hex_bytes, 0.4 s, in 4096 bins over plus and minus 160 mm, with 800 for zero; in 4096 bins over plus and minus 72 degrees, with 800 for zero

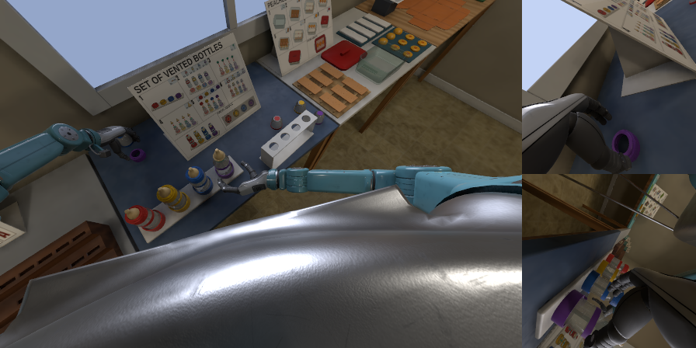R -95 554 259, -69 27 67, -70 0 -71, 84, tips 15 -2 124, 21 97 125, 4 96 125. L -502 584 380, 0 100 0, -12 0 -99, 69, tips 16 -5 125, 21 -88 126, 4 -89 126. Base. Camera 645, 0 91 42, 100 0 0

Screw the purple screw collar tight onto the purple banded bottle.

8008008008008008002078008008008008008008008008007E97FB8467FF7FD7D4493800800800800800800800800800800800800
